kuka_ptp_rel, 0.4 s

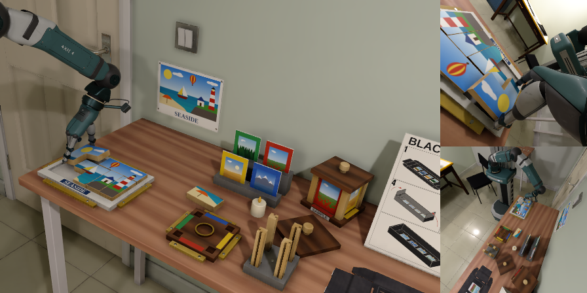R joints -78 60 68 88 162, 167 498 41, -18 3 -98, 4 -100 -4, 64, tips 16 -7 124, 14 99 126, 6 45 63. Torso joints 618. Base. Camera 997 -215 664, -40 78 -48, 86 51 11

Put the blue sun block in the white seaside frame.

PTP_REL {A1 -0.14, A2 1.37, A3 -0.54, A4 -0.79, A5 0.11}
GRIP(48.9)
